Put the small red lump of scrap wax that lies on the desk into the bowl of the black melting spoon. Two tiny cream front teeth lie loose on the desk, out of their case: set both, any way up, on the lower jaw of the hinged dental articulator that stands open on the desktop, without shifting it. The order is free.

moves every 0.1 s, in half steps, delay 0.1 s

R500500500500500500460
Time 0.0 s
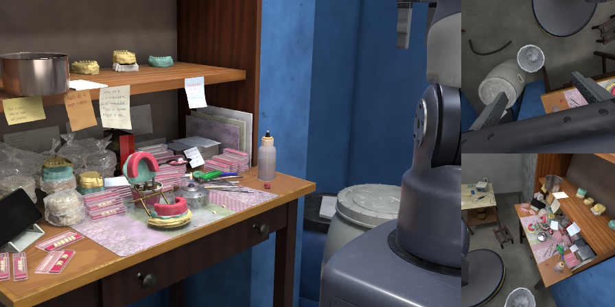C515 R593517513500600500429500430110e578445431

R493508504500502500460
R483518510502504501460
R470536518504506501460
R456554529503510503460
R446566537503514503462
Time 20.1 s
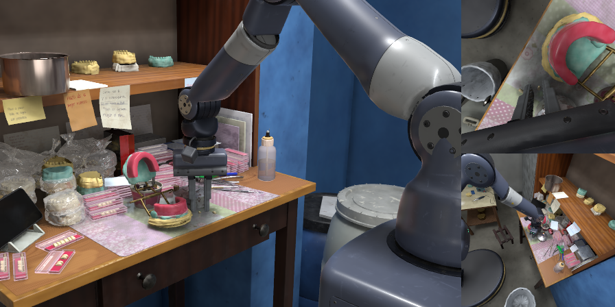C515 R486605516500600500400500491017e524486471

R502508499500500500497
R502508501
R500510500
R501510498
R502498499
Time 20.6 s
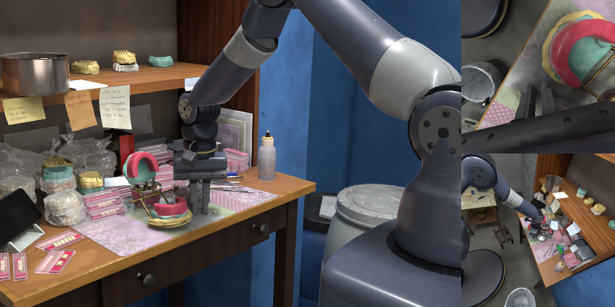C515 R486607516500600500400500491012e523488472

hold
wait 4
R501500498
hold
hold
R501500498500500500497
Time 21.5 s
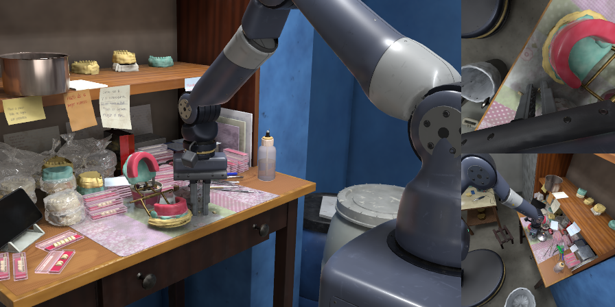C515 R486607516500600500400500491012e523488472

hold
hold
R502500499500500500497
hold
hold
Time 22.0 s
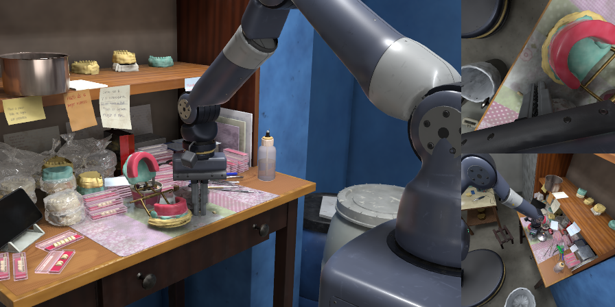C515 R486607516500600500400500491004e523488472

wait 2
R502484499500500500507
R502468499500498500500
R500452500500492500500
R497446497500486500500
R494450490500478500500
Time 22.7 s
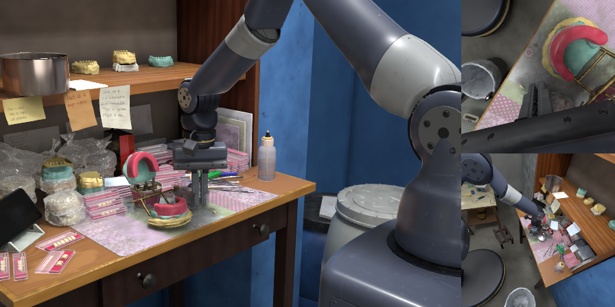C515 R486600516500600500401500487004e525484470

R492460485500470500500
R489464480500466500500
R486470475500466500500
R483476470500466500500
R480482467500466500500
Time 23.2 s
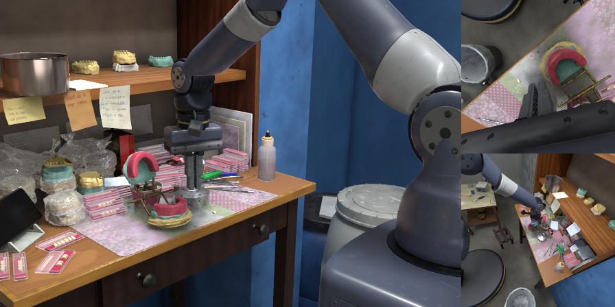C515 R482590511500600500409500460004e526477465

R483490464499468502500
R484496462499468502500
R487504465500468500500
R490508468500472500500
R496510478500480500500
